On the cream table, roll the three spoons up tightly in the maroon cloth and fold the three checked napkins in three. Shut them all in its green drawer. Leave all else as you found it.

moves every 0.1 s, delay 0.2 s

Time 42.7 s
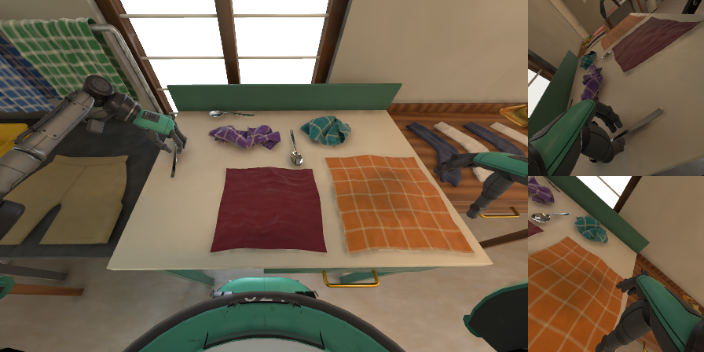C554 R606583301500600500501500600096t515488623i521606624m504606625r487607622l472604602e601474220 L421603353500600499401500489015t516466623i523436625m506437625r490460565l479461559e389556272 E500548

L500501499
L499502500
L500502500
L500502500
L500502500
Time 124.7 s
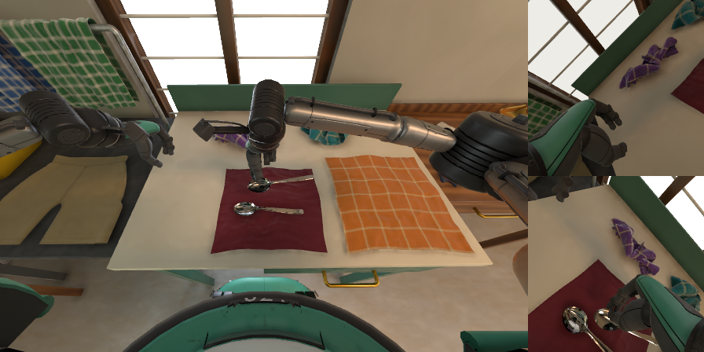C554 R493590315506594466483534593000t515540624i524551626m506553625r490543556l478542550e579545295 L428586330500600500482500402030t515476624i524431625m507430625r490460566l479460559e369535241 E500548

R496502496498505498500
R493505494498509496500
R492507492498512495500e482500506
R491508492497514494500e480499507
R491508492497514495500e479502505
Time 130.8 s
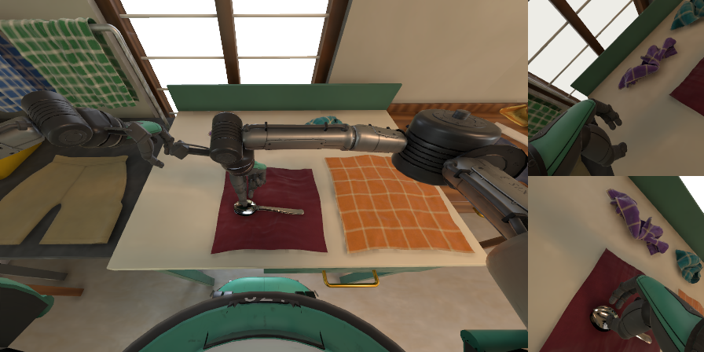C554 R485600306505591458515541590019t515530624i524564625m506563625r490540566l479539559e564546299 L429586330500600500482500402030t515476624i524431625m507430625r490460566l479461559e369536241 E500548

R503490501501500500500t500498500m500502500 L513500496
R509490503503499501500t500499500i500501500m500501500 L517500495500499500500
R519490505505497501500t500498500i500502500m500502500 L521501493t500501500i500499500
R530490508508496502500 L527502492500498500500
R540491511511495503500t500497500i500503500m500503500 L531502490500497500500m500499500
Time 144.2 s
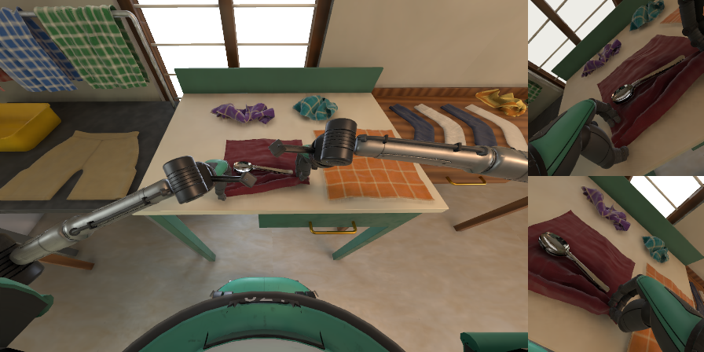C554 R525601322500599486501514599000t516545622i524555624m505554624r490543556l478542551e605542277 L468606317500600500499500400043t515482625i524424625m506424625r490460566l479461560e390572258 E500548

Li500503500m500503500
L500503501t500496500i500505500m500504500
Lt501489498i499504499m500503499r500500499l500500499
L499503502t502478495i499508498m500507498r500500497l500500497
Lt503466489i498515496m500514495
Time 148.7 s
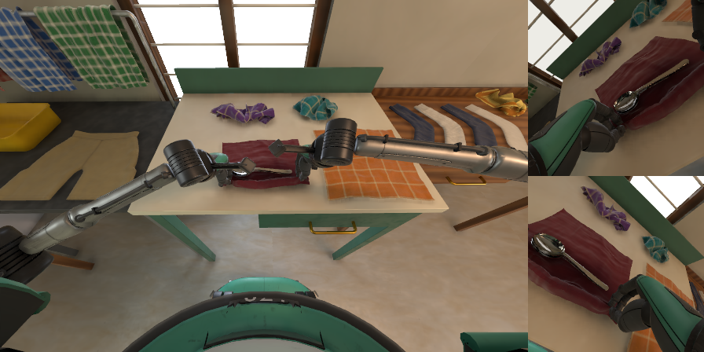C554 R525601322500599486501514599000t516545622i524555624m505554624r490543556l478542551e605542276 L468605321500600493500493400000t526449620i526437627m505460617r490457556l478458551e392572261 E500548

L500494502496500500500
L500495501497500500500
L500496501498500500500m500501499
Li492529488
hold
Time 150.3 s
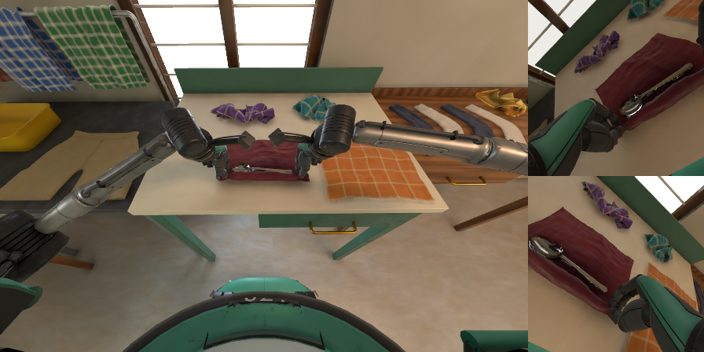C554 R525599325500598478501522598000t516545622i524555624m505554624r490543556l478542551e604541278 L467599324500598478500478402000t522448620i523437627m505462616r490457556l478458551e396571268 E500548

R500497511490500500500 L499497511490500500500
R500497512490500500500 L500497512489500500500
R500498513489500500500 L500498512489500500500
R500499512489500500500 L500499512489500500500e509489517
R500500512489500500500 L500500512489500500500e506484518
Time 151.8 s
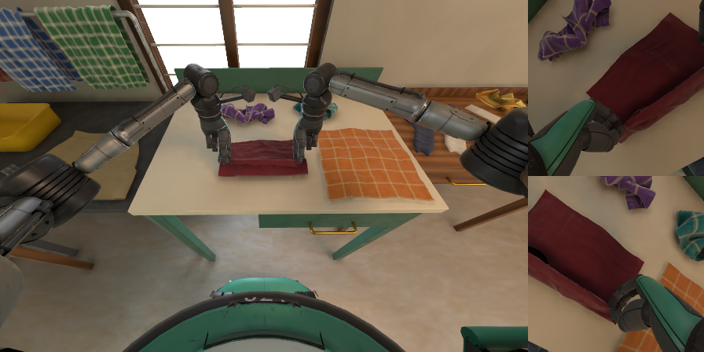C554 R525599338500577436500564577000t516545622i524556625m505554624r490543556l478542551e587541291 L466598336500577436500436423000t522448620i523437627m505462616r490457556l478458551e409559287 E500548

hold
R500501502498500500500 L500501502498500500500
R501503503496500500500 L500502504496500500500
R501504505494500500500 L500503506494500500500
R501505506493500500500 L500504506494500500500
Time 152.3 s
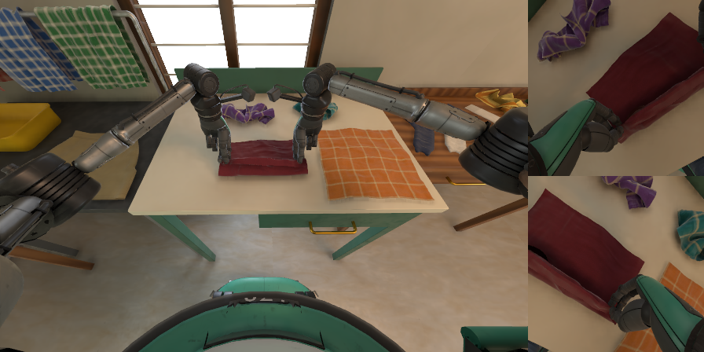C554 R525599338500576435500565576000t516545622i524556625m505554624r490543556l478542551e586541292 L466598337499576435500435424000t522448620i523437627m505462616r490457556l478458551e409559288 E500548

R500505506493500500500 L500505507493500500500
R500505505493500500500 L500504507493500500500e510493508
R500504504494500500500 L500503506494500500500e508491508
R500503503495500500500 L499503504495500500500e506492506
R500501502
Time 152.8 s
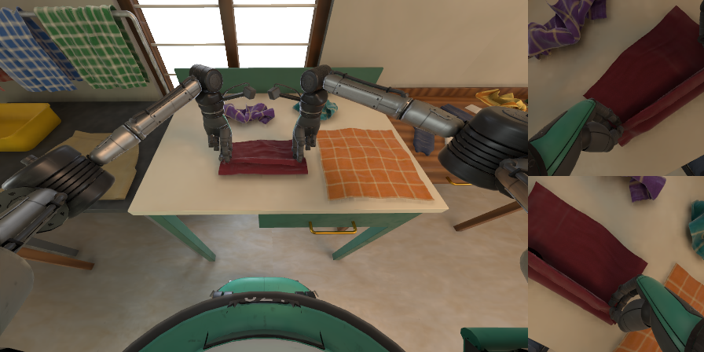C554 R525601340500569427500573569000t516545622i524556625m505554624r490543556l478542551e580543295 L466600339500569427500427431000t522448620i523437628m505462616r490457556l478458551e415557291 E500548

hold
hold
hold
hold
R500499500 L500499500
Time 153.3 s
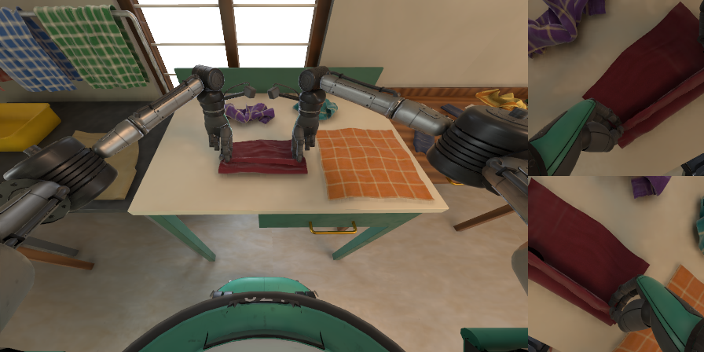C554 R525602341500564423500577564000t516545622i524556625m505554624r490543556l478542551e577543296 L466601341499564424500424436000t522448620i523437628m505462616r490457556l478458551e417555293 E500548

R500498500t501509497i498493498m500495498r500500501l500500501 L500498500t498479488i497526490m500497502r500500501l500500501
R500497500t500499500i499499499m501501499r500497503l501498505 L500497500t495498498i499515494m501487506r500503503l500500503
Rt499491502i500503500m501505501r500498506l501497506 L500497500t493512503i500508497m501483508r500502506l500501505
R500498500t499485502i500507500m501509501r500498508l501498506 L500497500t492521504i498501498m501480507r500502509l501502507
R500498500t499484502i501508501m500509501r500500506 Lt494523504i498497499m501483505
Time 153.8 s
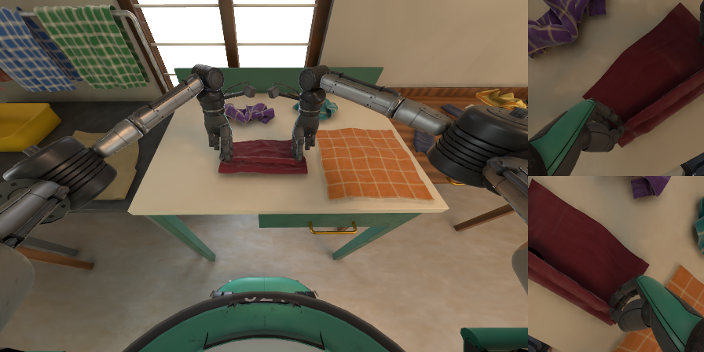C554 R525601341500565424500576565000t516545622i523556625m505554624r490542557l478541552e577543296 L466600341500565424500424435000t523449620i526437627m505458618r490458557l478458552e417555293 E500548

R500498500t500492501i500505501m500505501r500500504l500500503 Lt497515502i499494500l501501503
Lt499504500m500496500
Lt501498500i500498500
Rt500501500m500499500 Li501500500m500501500
Lm500501500
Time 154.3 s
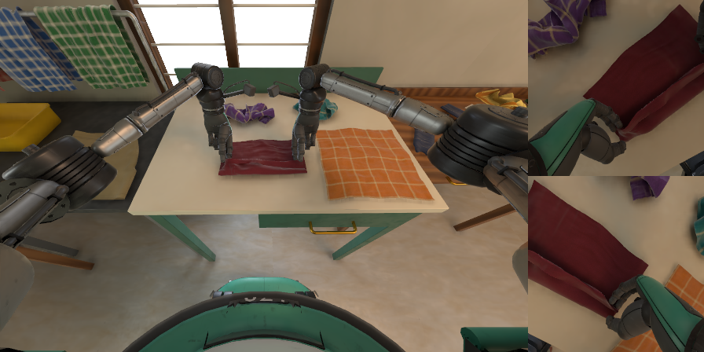C554 R525600341500565424500576565020t515529624i524564626m506564625r490540565l479539559e577542296 L466599341500565424500424435022t514472625i523437625m506435626r490460566l479461559e417555293 E500548

Li500501500
Rm500501500 L500499500
R500499502m500501500 L500498502
R500498505t500499500 L500497505t500501500i500499500
R500496507 L500497507
R500495508 L500496507
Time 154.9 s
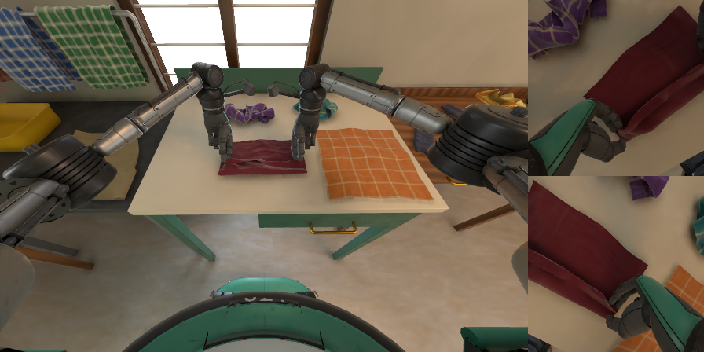C554 R525600342500565424500576565018t515530624i523564626m506564626r490540566l479539560e577542296 L466599341500565424500424435018t515470625i523437625m506436625r490460566l479461559e417554293 E500548

R500494507 L500495507
R500494506 L500494507
R499492504502500500500 L501493505503500500500
R499491502506500500500i500499500m500499500 L501491504506500500500t500498500
R500489501511500500500t500501500e519491495 L501490503511500500500i500502500m500501500
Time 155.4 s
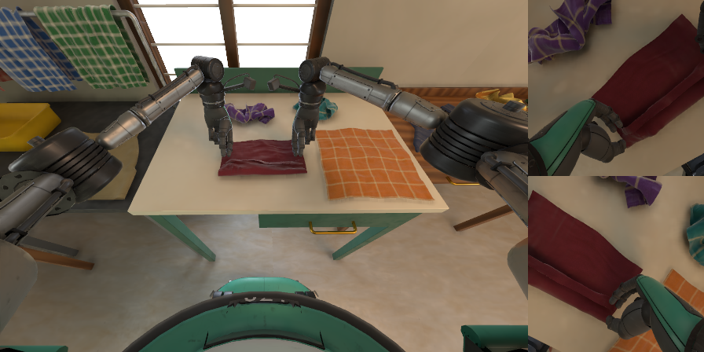C554 R525598346500565424500576565020t515529624i523564626m506564626r490540566l479539560e574541297 L466597345500565424500424435020t515471625i524436625m506436625r490460566l479461559e420552295 E500548

R500488499516500500500t500503500i500498500m500498500 L500489502515499500500t500498500i500503500m500502500
R500488499519500500500t501505499i500497499m500497499 L501489499519500500500t500496499i500502500
R499488498519500500500t500502500i500498500m500497500 L501489498520500500500t501491498i499503499m500504499r500499498l500500499
R499489498518500500500t500502499i500498499m500498499 L501491498519500500500t500498500i500501500m500501500r500499500l500500501
R499491498516500500500t501509498i500495499m500496499r500500498l500501498 L500492498516500500500t501494498i500504499m500503499r500500499l500500499
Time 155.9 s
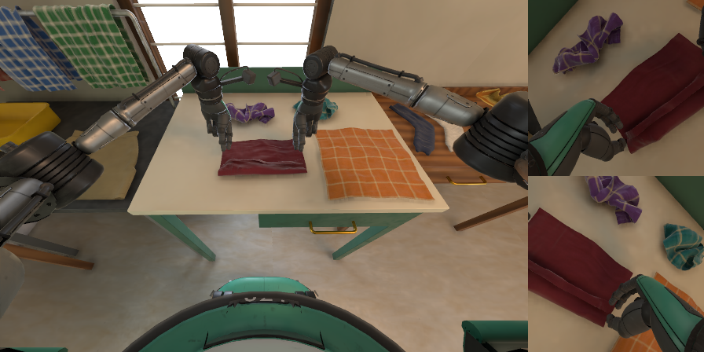C554 R525593346500581441500559581013t515533624i523561625m506561625r490540566l479539560e583537294 L467592347499581442500442419014t515467624i524438625m506438625r490460566l479461559e413552292 E500548

R499494499510500500500t500501500i500499500m500499500r500500501l501500500 L500495499509500500500t499504501i501500501m500500501r500500501l500500501
Rt500506499i500497500m500497499r500500499l500500499
R500500500t499495502i500503501m500502501r500500501l500500501 Lt499504501
L500500500500500500500
hold
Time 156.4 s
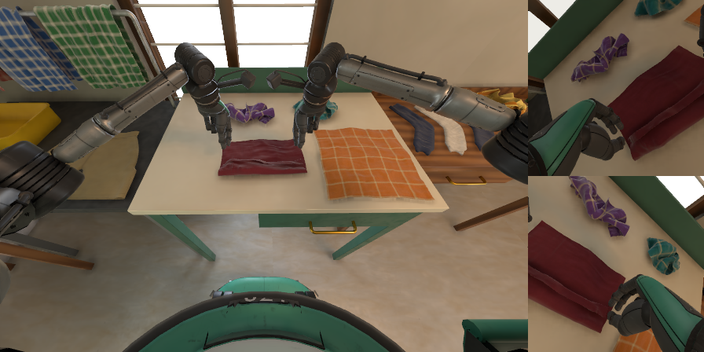C554 R524590347500591458501542591005t516538623i523558625m506558624r490540565l479539559e590536291 L467590347500591458500458409011t515466624i524439626m506440626r490460566l479461560e406553288 E500548

hold
hold
hold
R500502496506500500500t500501500i500499500
R499504492513500500500m500499500
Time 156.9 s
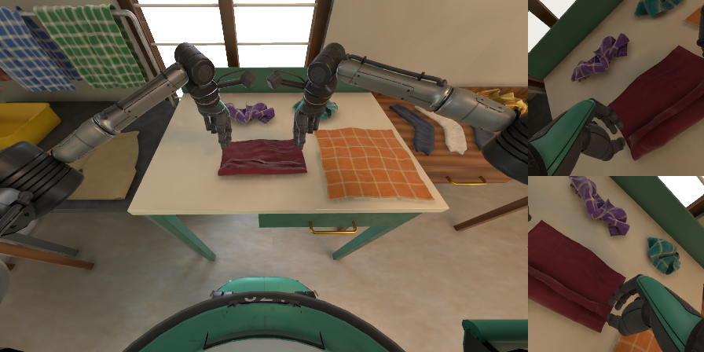C554 R524590346500590457501543590012t515533625i523561626m506560625r490540566l478539559e590536290 L467590347500591458500458409012t515466624i524439626m506440626r490459566l479461560e405553288 E500548

R499506489517500500500
R499507488519500501500t500502500
R499509487519500501500i500499500m500499500
R499509487518500500500e515504486
R498510489516500500500i500498500m500499500e511504489 L500500500
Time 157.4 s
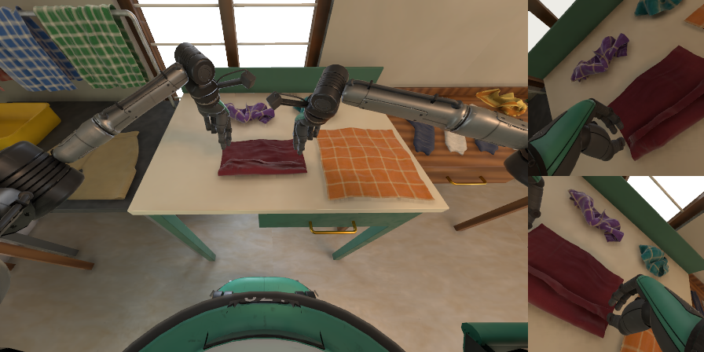C554 R524593343500598481501519598010t515535625i523560626m506559625r490540566l478539559e597538286 L467590347500591458500458409012t515466624i524439626m506440626r490459566l479461560e405553288 E500548

R498510490514500500500
R499511493509500500500
R500509496505500500500
R500508498
R500509498
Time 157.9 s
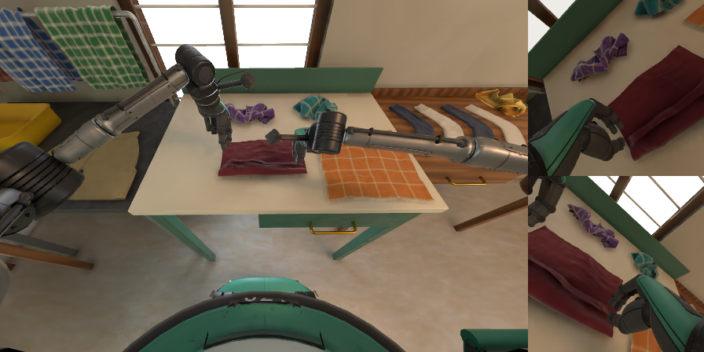C554 R523599339500600504501496600007t515536625i523558626m506558625r490540566l478539559e602541280 L467591347499591458500458409012t515466624i524439626m506440626r490459566l479461560e406553288 E500548

R500508499500500500500
R500507500
R500505500
R500504500
R500502500
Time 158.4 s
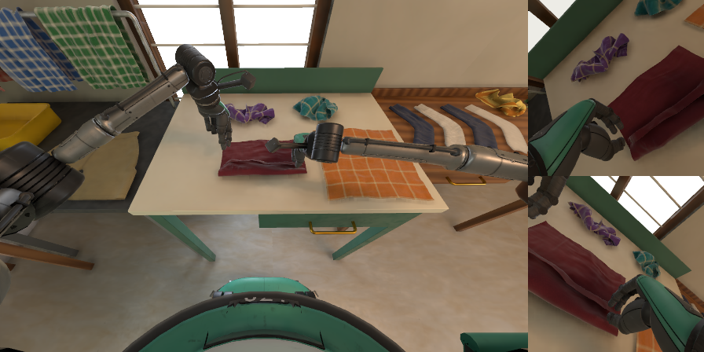C554 R523603339500600505501495600007t515536625i523558626m506558625r490540566l478539559e602543280 L467591347499591458500458409012t515466624i524439626m506440626r490459566l479461560e406553288 E500548

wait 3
R500500500
R500501500
R500502499
R500502499
R500502500
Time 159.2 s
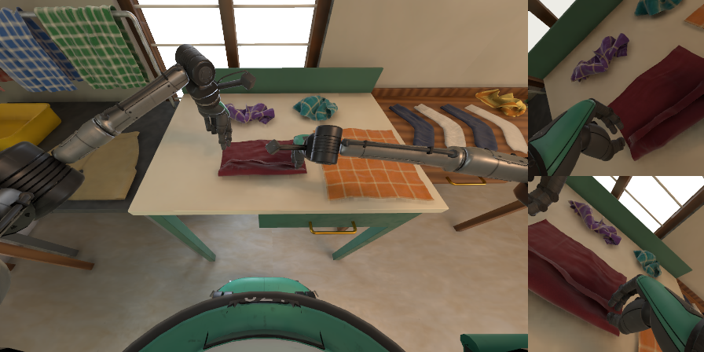C554 R523604339500600505501495600007t515536625i523558626m506558625r490540566l478539559e602544280 L467591347499591458500458409012t515466624i524439626m506440626r490459566l479461560e406553288 E500548

R500502500
R500502500
hold
R500501500
R500502500
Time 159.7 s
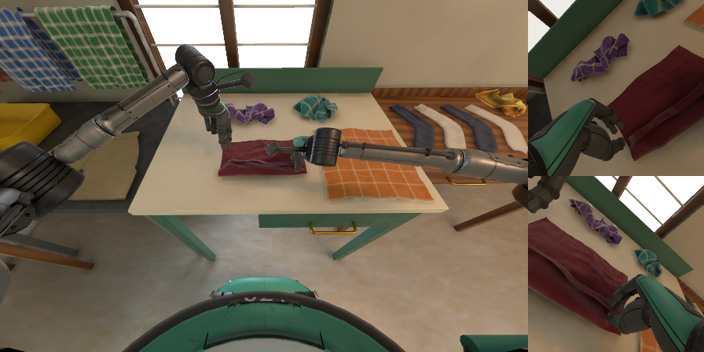C554 R523605339500600505501495600007t515536625i523558626m506558625r490540566l478539559e602544280 L467591347499591458500458409012t515466624i524439626m506440626r490459566l479461560e406553288 E500548

R500502500
R500502499
R500502499
R500500500
hold
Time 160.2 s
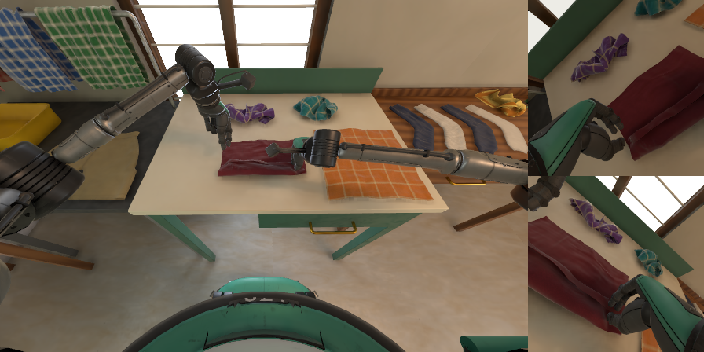C554 R523606339500600505501495600007t515536625i523558626m506558625r490540566l478539559e602545280 L467591347499591458500458409012t515466624i524439626m506440626r490459566l479461560e406553288 E500548

hold
Rt500500499
hold
hold
hold
Rt500500501
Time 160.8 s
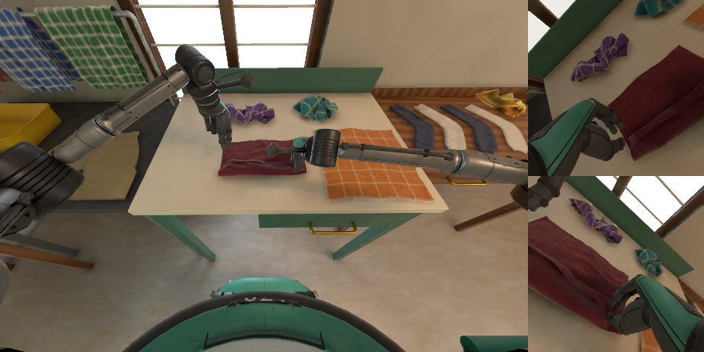C554 R523606339500600505501495600007t515536624i523558626m506558625r490540566l478539559e602545280 L467591347499591458500458409012t515466624i524439626m506440626r490459566l479461560e406553288 E500548

R500500499
hold
R501501500t500499500i500501500
R501502500t500497500i500502500m500502500
R500501499i500501500m501500500
R500501498t500494500i500503500m500503500
Rt500493500
Rt500493500
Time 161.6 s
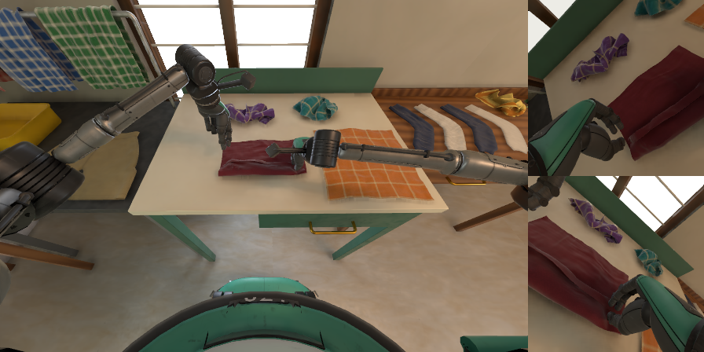C554 R523606339500600505501495600008t515536624i523559626m506559625r490540566l478539559e602545280 L467591347499591458500458409012t515466624i524439626m506440626r490459566l479461560e406553288 E500548

R500501499i500502500
Rt500493501i500503500m500503500
R500501499
R500501498t500492501i500503500m500504500
Rm500503500
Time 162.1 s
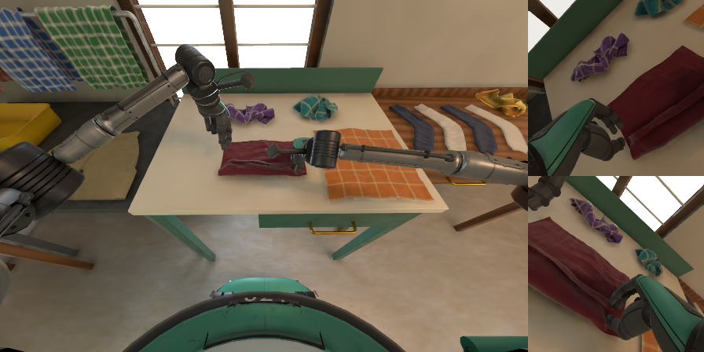C554 R523606338500600505501495600016t515531624i523562625m506562625r490540566l478539559e602545279 L467591347499591458500458409012t515466624i524439626m506440626r490459566l479461560e406553288 E500548

Rt500491501i500504500m500504500
R500501498i500502500
Rt500490500i500504500m500504500
R501501498t500493500i500502500m500502500
R501501498t500492500i500504500m500504500
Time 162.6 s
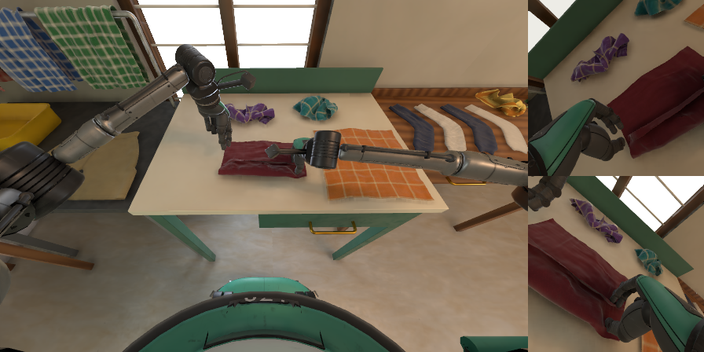C554 R523606338500600505501495600028t515524624i523567625m506567625r490540566l478539559e602545279 L467591347499591458500458409012t515466624i524439626m506440626r490459566l479461560e406553288 E500548

Ri500503500
R500501498t500493500i500504500m500504500
Ri500503500m500503500
R500501498t500494500i500504500m500504500
Rt500496501
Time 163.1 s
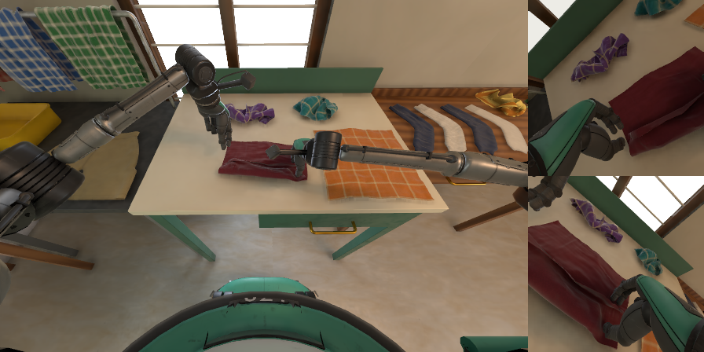C554 R523606337500600505501495600040t515516624i523572625m506572625r490540566l478539559e602545279 L467591347499591458500458409012t515466624i524439626m506440626r490459566l479461560e406553288 E500548

R500501498t500495501i500504500m500504500
Rt500497501
hold
R501501499t500499500
Rt499500500
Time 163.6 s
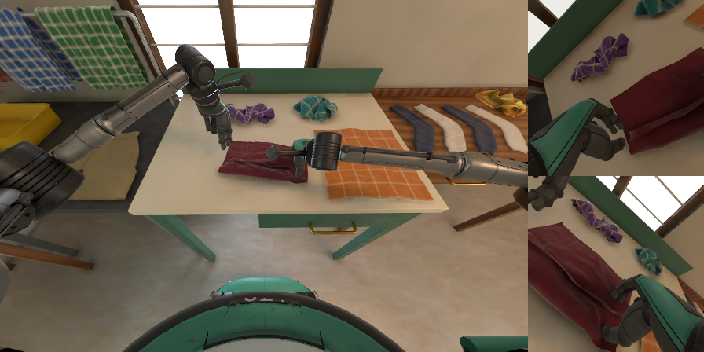C554 R523606337500600505501495600050t515512625i523577625m506577625r490540566l478539559e602545279 L467591347499591458500458409012t515466624i524439626m506440626r490459566l479461560e406553288 E500548

hold
Rt499501500
hold
Rt499502500
R500500500500500500500
R500500500499501500500t499503500
R500499501498502500500
R500498501498502500500
R500497501498502500500t500501500
R500498500498502500500
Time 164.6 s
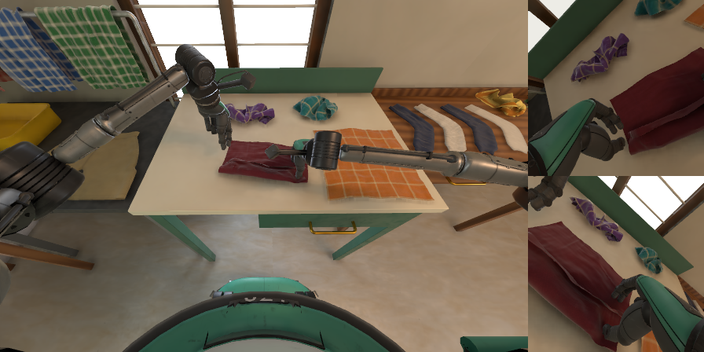C554 R523606336500600503502497600048t514515625i523578625m506578625r490540566l478539559e602545279 L467591347499591458500458409012t515466624i524439626m506440626r490459566l479461560e406553288 E500548

R500498500498502500500
R500499500498502500500i500499500m500499500
hold
R500499500499502500500t501501500
R500499500499502500500t501502500i500499500
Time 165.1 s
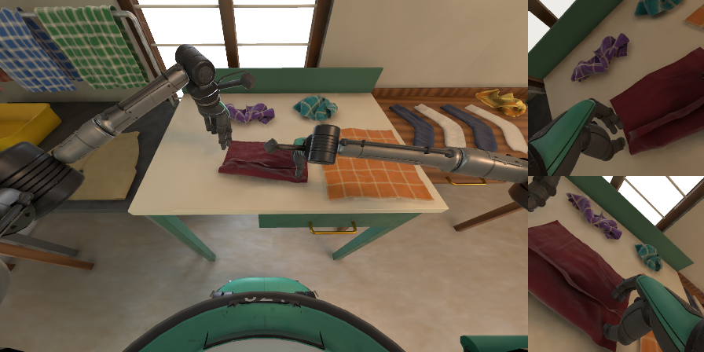C554 R523605336500600500506500600047t514516625i523578625m506578625r490540566l478539559e601545280 L467591347499591458500458409012t515466624i524439626m506440626r490459566l479461560e406553288 E500548

R500500501499502500500t501507499i500497500m500497500r500500499l501500499
R500501501499502500500t500503500i500497500r500500501l501500500
R500501500499502500500t500506500i500494500m500494500r500500501
R500501500t500509500i500490500m500490500r500500501
R500501500499501500500t500504500i500495500m500495500
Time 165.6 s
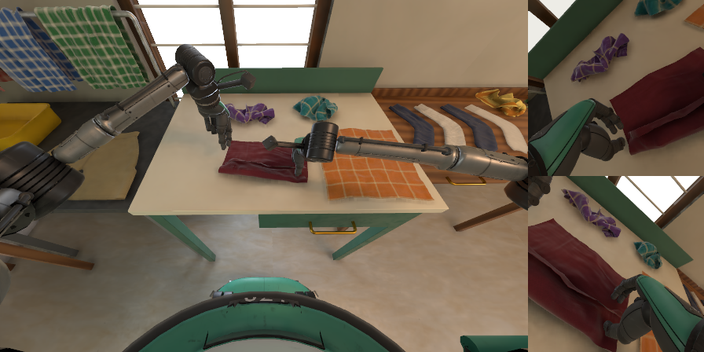C554 R523605337500600498509502600039t515521624i523575625m506575625r490540566l479539559e600545281 L467591347499591458500458409012t515466624i524439626m506440626r490459566l479461560e406553288 E500548

Rt500504500i500494500m500495500
Ri500498500m500499500
R500500500t500506499i500496499m500497499r500500498l500500499
Rt500502500i500497500m500497500r500500499l500499500
R500501500t500504500i500495500m500496500
